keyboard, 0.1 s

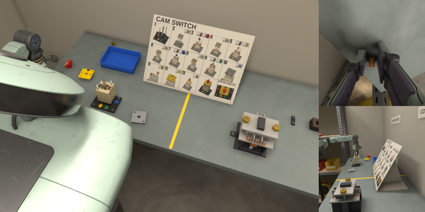R -483 860 738, -4 100 -3, 58 0 -82, 20. Base. Camera 885, 2 80 59, 100 -2 0

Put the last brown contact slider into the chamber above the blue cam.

> x11
